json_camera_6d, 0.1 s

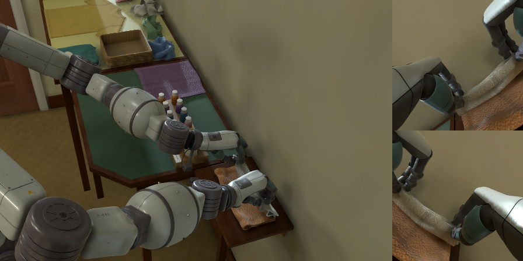R 200 205 1323, 45 51 73, 75 -66 0, 1, tips 23 43 154, 31 66 156, 5 63 154. L 136 94 1444, 45 51 73, -85 48 19, 2, tips 22 -44 154, 30 -67 156, 5 -66 155. Base. Camera 1134, 3 -73 -68
{"right": {"position": [0.200, 0.205, 1.323], "rotation": [-0.481, -0.551, 0.682, 0.750, -0.661, -0.004], "gripper": 0.001, "thumb": [0.023, 0.043, 0.154], "index": [0.031, 0.066, 0.156], "middle": [0.005, 0.063, 0.154]}, "left": {"position": [0.136, 0.094, 1.444], "rotation": [0.253, 0.710, -0.657, -0.855, 0.482, 0.192], "gripper": 0.002, "thumb": [0.022, -0.044, 0.154], "index": [0.030, -0.067, 0.156], "middle": [0.005, -0.066, 0.155]}, "base": [0.000, 0.000, 0.000]}

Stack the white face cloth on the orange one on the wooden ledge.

{"right": {"position": [0.189, 0.215, 1.328], "rotation": [-0.486, -0.558, 0.672, 0.780, -0.624, 0.046], "gripper": 0.000, "thumb": [0.023, 0.064, 0.146], "index": [0.029, 0.050, 0.149], "middle": [0.006, 0.058, 0.152]}, "left": {"position": [0.125, 0.103, 1.449], "rotation": [0.241, 0.708, -0.664, -0.886, 0.439, 0.146], "gripper": 0.000, "thumb": [0.024, -0.065, 0.147], "index": [0.029, -0.053, 0.149], "middle": [0.006, -0.059, 0.152]}, "base": [0.000, 0.000, 0.000]}
